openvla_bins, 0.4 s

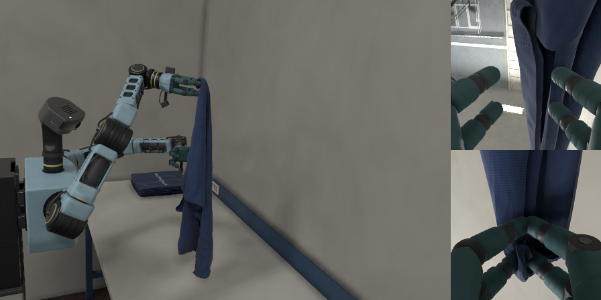R -94 -211 1366, 96 22 -18, 23 -25 94, 0, tips 19 -4 131, 19 5 132, -19 7 131, -19 -9 133. L -152 43 1511, 20 29 -93, 97 3 22, 44, tips 19 30 131, 19 -30 131, -19 -30 131, -19 30 131. Base. Camera 1750, 9 -96 -27

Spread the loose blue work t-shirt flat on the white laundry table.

128 128 128 128 128 128 0 128 128 128 128 128 128 128 128 128 128 128 128 129 131 115 128 128 128 100 128 128 128 128 128 128 128 128 128 128 128 128 128 128 128
